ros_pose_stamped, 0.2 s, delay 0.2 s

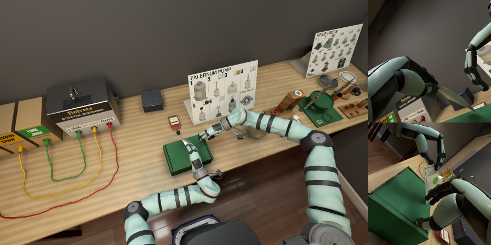R 540 -103 1010, 2 32 -95, 7 94 33, 39, tips 12 13 104, 19 65 106, 3 65 106. L 507 -6 1060, 87 0 -49, -48 -21 -85, 0, tips 11 -39 103, 18 -41 104, 4 -43 104. Base. Camera 233 150 1797, 47 -20 -86, -32 -95 5
right_pose: {position: {x: 0.5405, y: -0.1034, z: 1.0102}, orientation: {x: 0.035, y: 0.986, z: 0.165, w: 0.005}}
right_gripper: {position: 0.0391}
right_thumb: {thumb_x: 0.0115, thumb_y: 0.0133, thumb_z: 0.1037}
right_index: {index_x: 0.0185, index_y: 0.0650, index_z: 0.1057}
right_middle: {middle_x: 0.0029, middle_y: 0.0650, middle_z: 0.1059}
left_pose: {position: {x: 0.5072, y: -0.0063, z: 1.0595}, orientation: {x: -0.672, y: 0.542, z: -0.394, w: 0.315}}
left_gripper: {position: 0.0000}
left_thumb: {thumb_x: 0.0113, thumb_y: -0.0393, thumb_z: 0.1031}
left_index: {index_x: 0.0176, index_y: -0.0415, index_z: 0.1040}
left_middle: {middle_x: 0.0036, middle_y: -0.0425, middle_z: 0.1040}
base: {forward: 0.0000, left: 0.0000, turn_left: 0.000}

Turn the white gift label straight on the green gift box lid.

right_pose: {position: {x: 0.5659, y: -0.1015, z: 1.0135}, orientation: {x: 0.038, y: 0.996, z: 0.083, w: 0.005}}
right_gripper: {position: 0.0390}
right_thumb: {thumb_x: 0.0118, thumb_y: 0.0136, thumb_z: 0.1039}
right_index: {index_x: 0.0185, index_y: 0.0652, index_z: 0.1057}
right_middle: {middle_x: 0.0039, middle_y: 0.0651, middle_z: 0.1051}
left_pose: {position: {x: 0.5064, y: -0.0050, z: 1.0633}, orientation: {x: -0.748, y: 0.437, z: -0.423, w: 0.265}}
left_gripper: {position: 0.0006}
left_thumb: {thumb_x: 0.0196, thumb_y: -0.0681, thumb_z: 0.0842}
left_index: {index_x: 0.0156, index_y: -0.0177, index_z: 0.0870}
left_middle: {middle_x: 0.0041, middle_y: -0.0356, middle_z: 0.1001}
base: {forward: -0.0001, left: 0.0000, turn_left: 0.000}
